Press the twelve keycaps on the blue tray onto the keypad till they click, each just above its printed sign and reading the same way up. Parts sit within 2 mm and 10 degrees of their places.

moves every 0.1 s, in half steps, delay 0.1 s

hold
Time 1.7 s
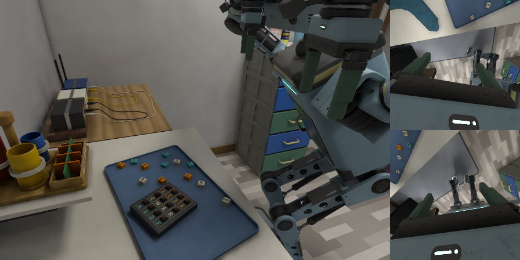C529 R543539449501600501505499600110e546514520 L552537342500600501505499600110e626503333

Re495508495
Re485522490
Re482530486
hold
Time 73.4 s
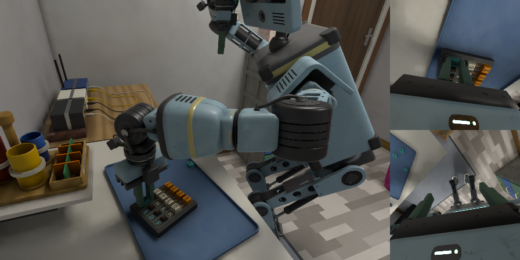C529 R525539472501600501513499599110e530519540 L471611356499600499569501572019e545547337

L502500500
L502500500500500500510
L500500500500500500507
hold
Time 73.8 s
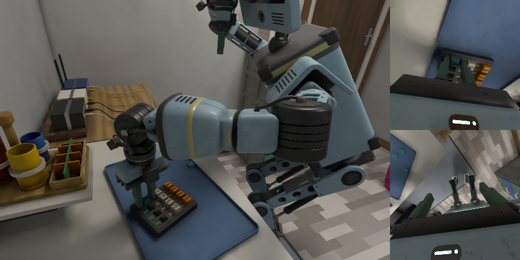C529 R524539472501600501514499599110e530519540 L471611356500600500569500572028e545547337

hold
L500498500
L500482500
L502468504500502500500
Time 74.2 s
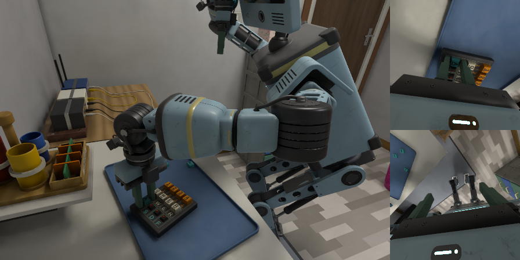C529 R524539472501600501514499599110e530518540 L471610356500600500569500572026e545547337

L502468516500510500500
L504476533500522500500
L507488561500542498500e489498507
L509496590500560498500
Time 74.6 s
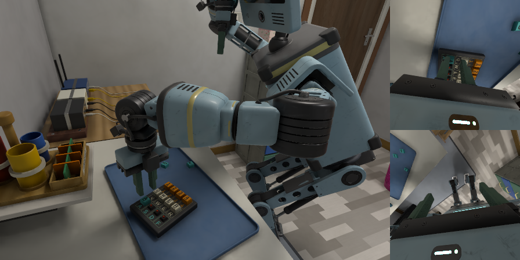C529 R524539472501600501514499599110e530518540 L471604361500600500577500563026e545545338

L511502610500574500500
L511500622500582500500
L513500624500584498500
L513502622502582498500
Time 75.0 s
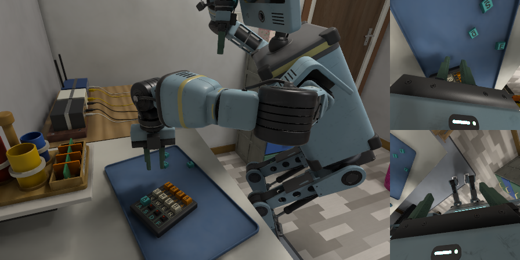C529 R524539472501600501514499599110e530518540 L474604385500600499599500512026e539542342

L512510614502578498500
L510516602500570500500e455494543
L507524575500550500500
L505528545502530500500
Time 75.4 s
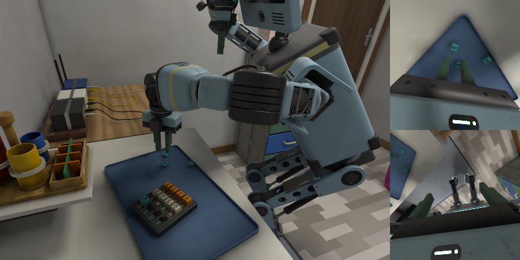C529 R524539472501600501514499599110e530518540 L477606408500600499591500458026e529538352

L504520519502514500500
L502510504
L500504500
hold
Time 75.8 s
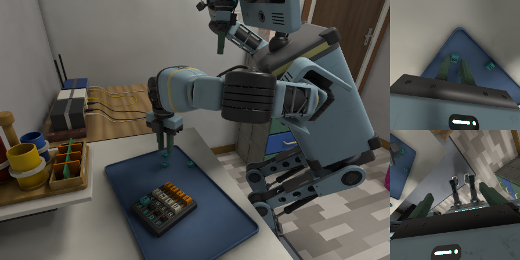C529 R524539472501600501513499599110e530518540 L477610412500600500586500449026e526539355

hold
L500508500
L500518500
L500524500
L500522500
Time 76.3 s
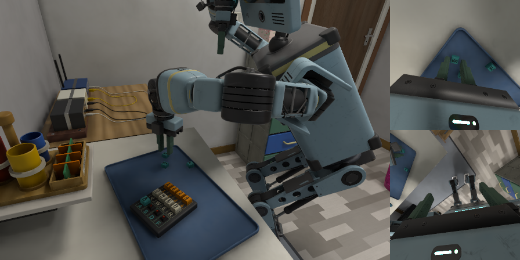C529 R524539472501600501514499599110e530518540 L477612412500600500586500450026e525540355

L500514500
L500506500500500500484
hold
L500502500
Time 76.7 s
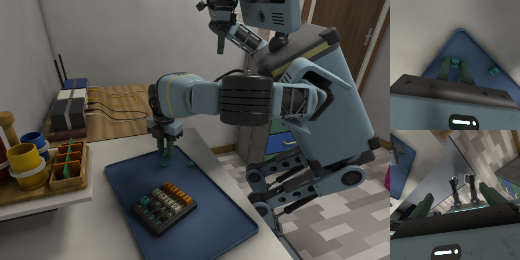C529 R524539472501600501514499599110e530518540 L477615412500600500587500450019e525541355

hold
L500498500
L500486500
L500470498500498500500
L499460488500492500500
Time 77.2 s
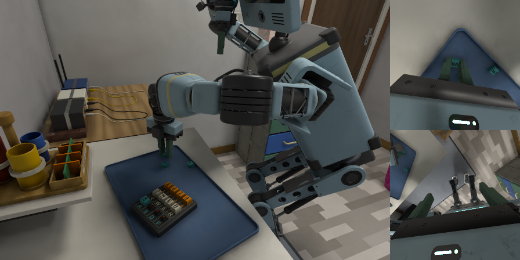C529 R524539472501600501514499599110e530518540 L477614412500600500586500450019e525540355

L499458472500482500500
L499466445500466500500
L498474419500450500500
L496484403500440500500e548516453
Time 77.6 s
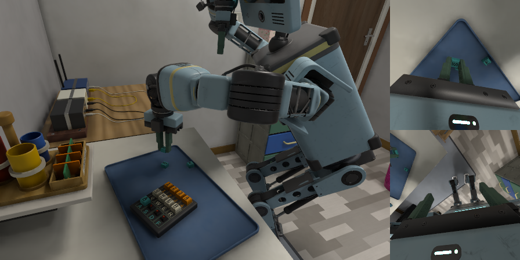C529 R524539472501600501514499599110e530518540 L477606406500600500593500462019e529538351

L497494395500434500500e550522454
L497500393498432500500e547522459
L497500393498432500500e544520465
L499502393498434500500e542524469
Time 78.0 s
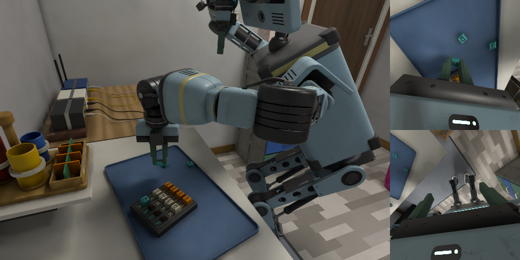C529 R524539472501600501514499599110e530518540 L476604384500600500600500510019e540542341

L497500395500434500500
L498500401500438500500
L497500411498444500500
L498508435498458502500
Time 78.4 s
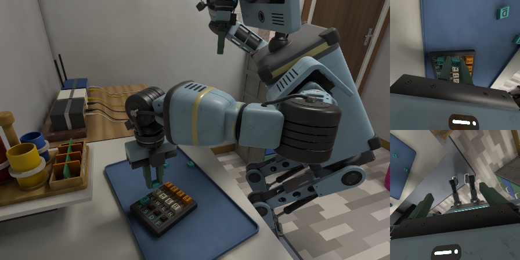C529 R524539472501600501514499599110e530519540 L476604364500600501586499551019e548546336

L499514462498476502500
L500514482500490500500
L499508494
L500504500500500500500
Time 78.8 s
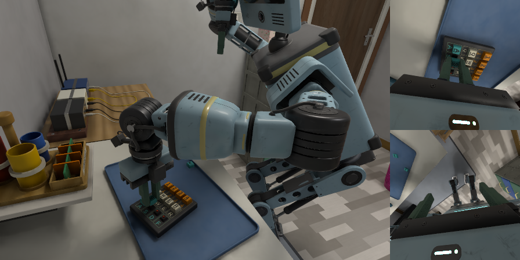C529 R524539472501600501514499599110e530519540 L475606352500600500569500572019e550548334

hold
L500500502
hold
hold
L500506502
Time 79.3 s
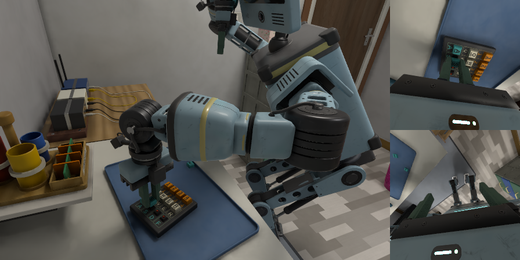C529 R524539472501600501514499599110e530519540 L475607352500600500569500572019e550548334

L498512502500498500500
L498514502
L498516500
L500516500
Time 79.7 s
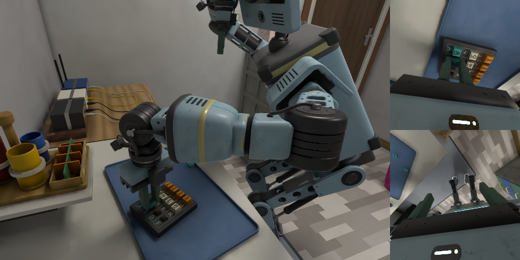C529 R524539472501600501514499599110e530519540 L475609352500600500569500573019e550549335

L500514500
L500514500
L500518500
L500524500
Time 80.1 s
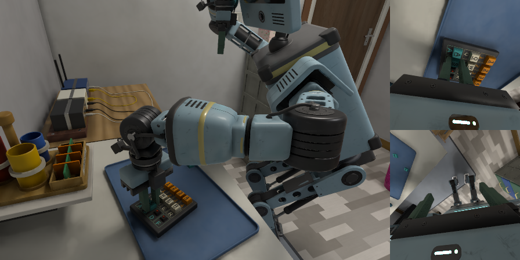C529 R525539472501600501513499599110e530519540 L475610352500600500569500573019e549549335

L500526502
L500528502
hold
hold
L502514500
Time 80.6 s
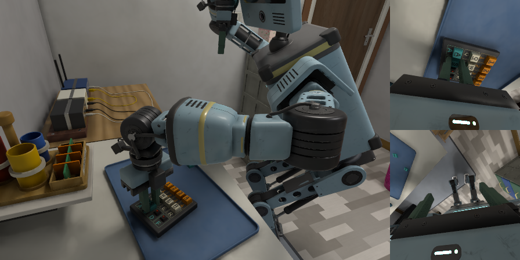C529 R525539472500600501513499599110e530519540 L475611352499600499569501573019e549549335

L502504500
L502500500
L502500502500500500510
L500500502500500500507
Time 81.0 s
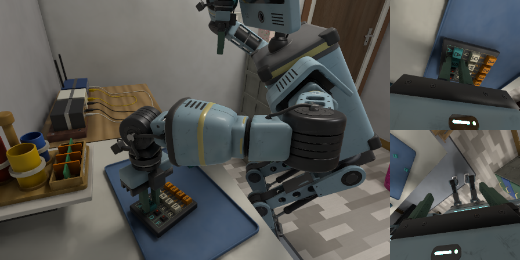C529 R524539472501600501514499599110e530519540 L475611352500600500569500573019e550549335

L500500500
hold
L500498500
L500482500
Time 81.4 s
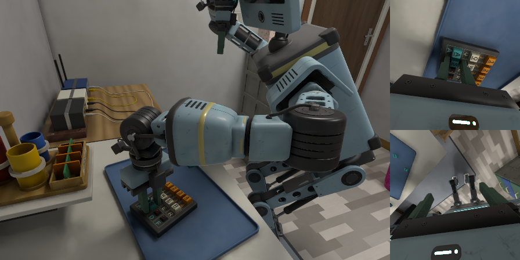C529 R524539472501600501514499599110e530519540 L475611352500600500569500573026e550549335

L500466502500502500500
L501466512500510500500
L501478526500522500500
L504490553500542500500
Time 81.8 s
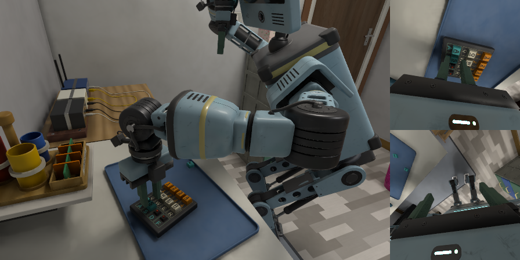C529 R524539472501600501514499599110e530519540 L475605353500600500571500570026e550547335

L505496575500562500500e481496510
L505500591500576498500
L506502599500582498500
L506500603500584500500
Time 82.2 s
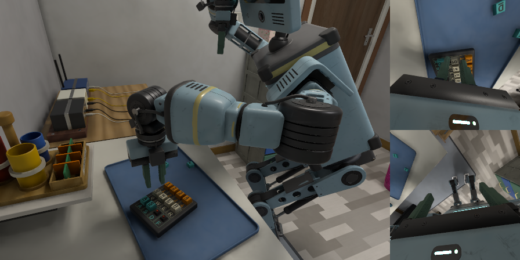C529 R524539472501600501513499599110e530518540 L476604367500600500594500535026e546546337

L506500601502582500500
L506508597502580498500
L506518585500570498500
L505526561500552500500
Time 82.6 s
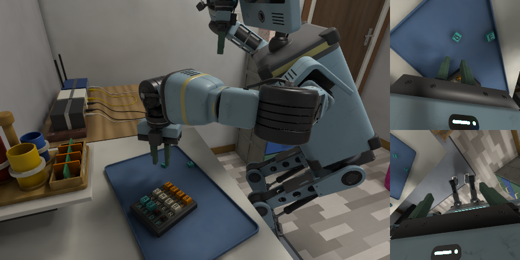C529 R524539472501600501514499599110e530518540 L478604389500600500597500475026e538541343

L502526536502532500500
L500520516502514500500
L499512506
hold
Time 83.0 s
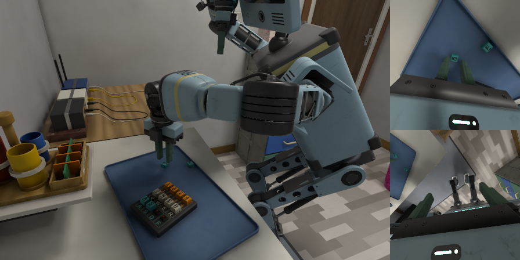C529 R524539472501600501514499599110e530519540 L478609399500600500586500449026e533541347

hold
L500500498
Le500506498
hold
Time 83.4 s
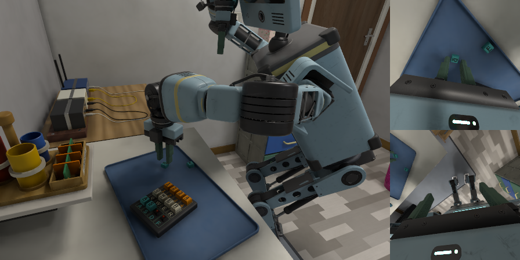C529 R524539472501600501513499599110e530518540 L478610399500600500586500449026e533541347

hold
L500508500
L502516500
L502524500
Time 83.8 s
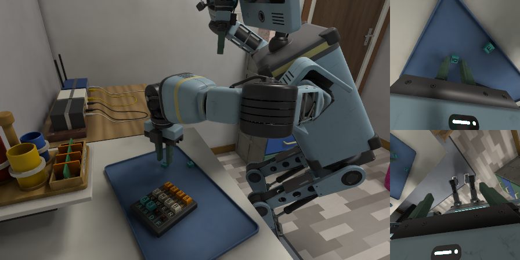C529 R524539472501600501514499599110e530518540 L478611399500600500586500449026e533542347

L500524500
L500516500
L500506500500500500484
hold
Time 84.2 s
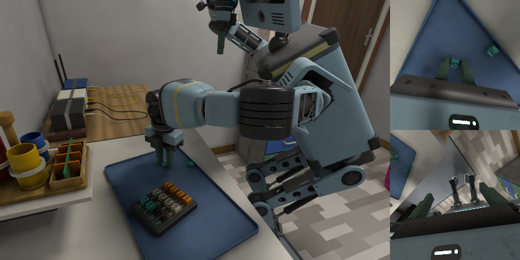C529 R524539472501600501514499599110e530519540 L478615399500600500586500449023e533543347

hold
hold
L500498500
L500484500
L500468498500498500500
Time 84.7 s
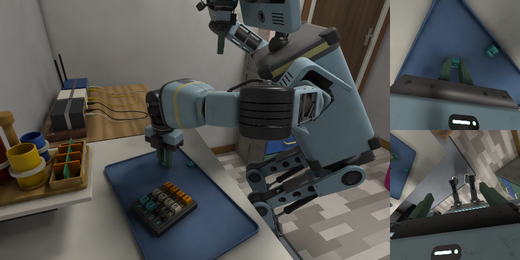C529 R524539472501600501514499599110e530519540 L478615399500600500586500449019e533543347

L500460486500490500500
L502462470500478500500
L503466444500458500500
L502472418500438500500
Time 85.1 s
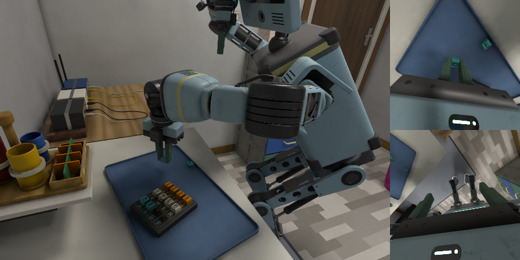C529 R524539472501600501514499599110e530519540 L479607394500600500592500460019e535541345

L502484400500424500500e549524462
L503496390498418500500e549532464
L505502388498416500500
L503500390498416500500
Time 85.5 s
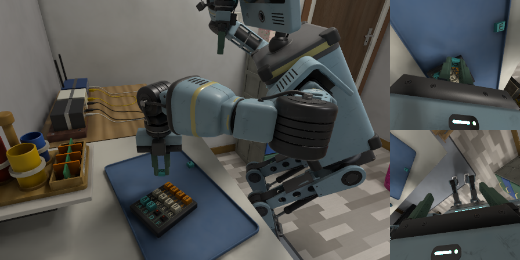C529 R524539472501600501514499599110e530519540 L479604372500600500599500516019e546545337

L502498398500422500500
L503502408498432500500
L502508434498450502500
L503514460498468500500
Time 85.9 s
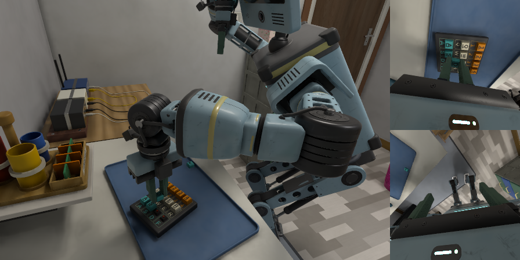C529 R524539472501600501514499599110e530519540 L480604351500600500576500565019e553550333

L500514482500486500500
L499508494
L500504500
hold
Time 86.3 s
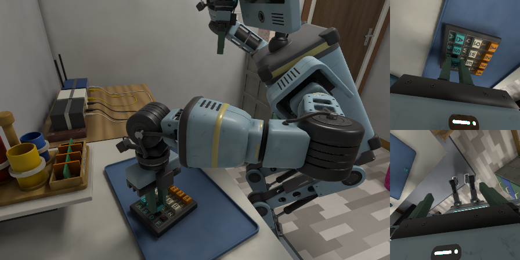C529 R524539472501600501514499599110e530519540 L480606348500600500569500572019e555551332

hold
hold
L498506500
L496512502
L496516502
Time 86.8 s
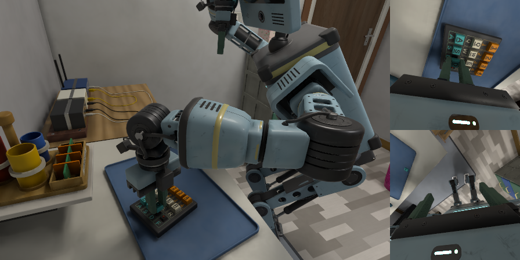C529 R524539472501600501514499599110e530519540 L479607348500600500569500572019e555551332

L498516500
L500514500
L502512500
L500514500
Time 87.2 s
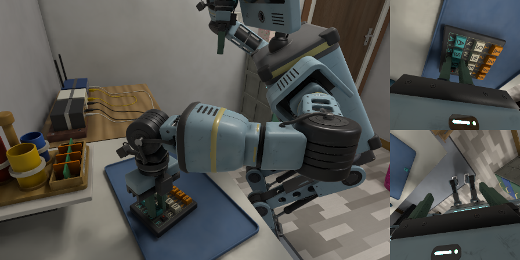C529 R524539472501600501513499599110e530519540 L479610348500600500569500572019e554551332

L500518500
L500524500
L502526500
L502528500
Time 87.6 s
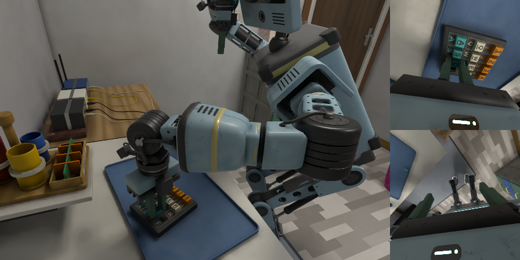C529 R525539472500600501513499599110e530519540 L479611348499600500569501572019e554551332

hold
hold
L502514500
L502504500
L502502500
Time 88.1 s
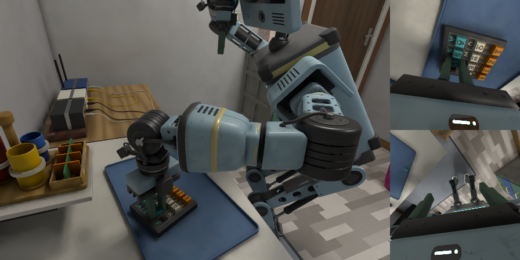C529 R524539472501600501514499599110e530519540 L479611348500600500569500572019e554551332

L502500500500498500510
L502500500500498500507
L500500500500500500500
hold
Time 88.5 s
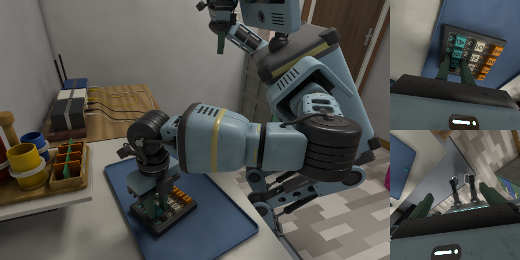C529 R524539472501600501514499599110e530519540 L479611348500600500569500573026e555552332

L500498500
L500482500
L500468504500498500500
L504466515500490500500
L511476529500478500500
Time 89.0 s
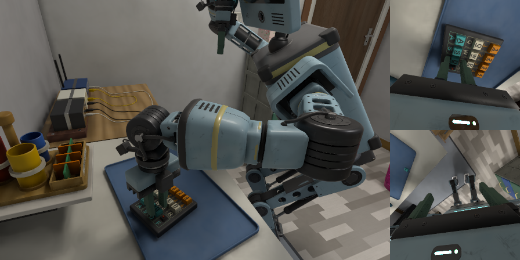C529 R524539472501600501514499599110e530519540 L479607348500600500569500573026e555551332

L521488557500458500500
L530498582500440500500
L537500597498430500500
L538500601500424500500e489496505
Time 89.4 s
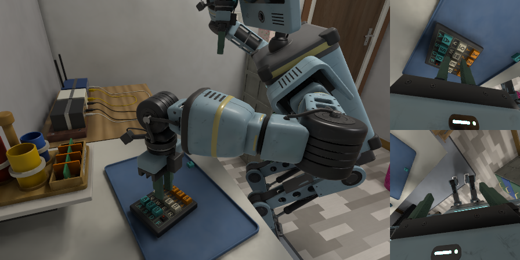C529 R524539472501600501514499599110e530519540 L483604357500600500550500586026e555550332

L538500605500422502500e483492508
L538502603500424502500
L536506603502424500500
L536514599502426500500
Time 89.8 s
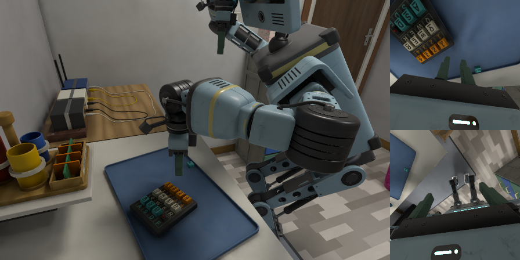C529 R524539472501600501514499599110e530519540 L492604382500600499491501600026e552547334

L531522580502440500500
L520528553502460500500
L509524527502478500500
L503514510
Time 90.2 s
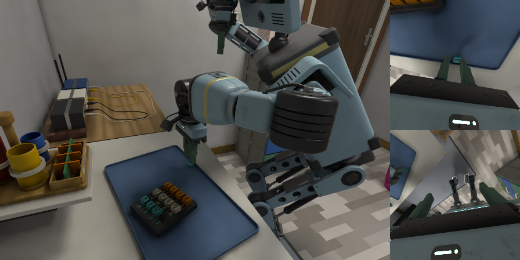C529 R524539472501600501514499599110e530519540 L499608398500600500449500586026e545542338

L500506502
L500502500500500500500
hold
hold
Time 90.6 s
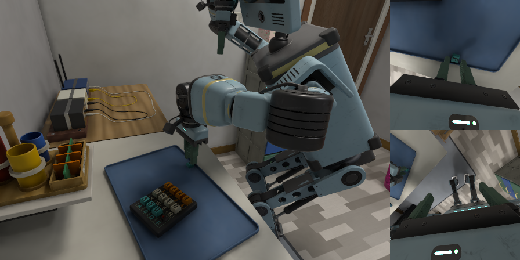C529 R524539472501600501513499599110e530519540 L499610400500600500446500584026e544542339

L498502500
L498510500
L500518500
L500522498
L500522500e494514501
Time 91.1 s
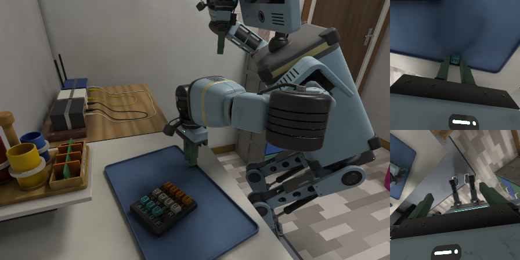C529 R524539472501600501514499599110e530519540 L499612400500600500446500584026e544543339

L500516500
L500508500500498500484
hold
hold
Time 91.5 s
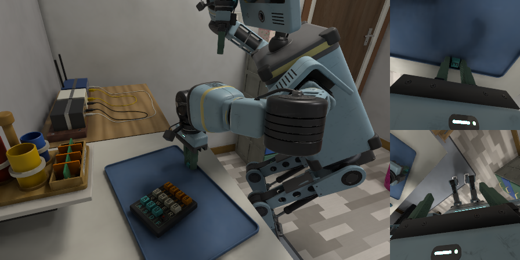C529 R524539472501600501513499599110e530518540 L499615400500600500446500584022e543545339

hold
L500496500
L500484500
L498468498500502500500
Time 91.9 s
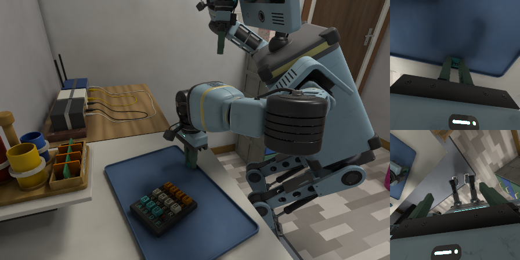C529 R524539472501600501514499599110e530518540 L499615400500600500446500584019e543545339

L496460485500510500500
L494462467500522500500
L485468438500542500500
L477472411500560498500
